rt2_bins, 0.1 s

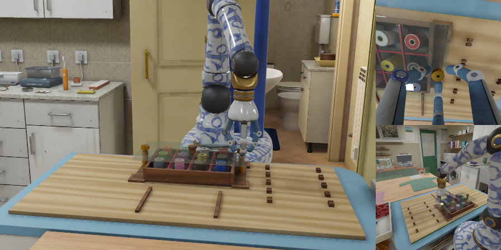R 383 112 94, 0 0 -100, 40 92 0, 35, tips 0 -26 147, 22 13 146, -22 13 147. Base. Camera 1688 158 501, -96 -15 -25, -16 99 1

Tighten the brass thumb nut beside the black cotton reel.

0 128 128 128 128 128 169 191 128 128 128 128 128 128 128 128 128 128 128 128
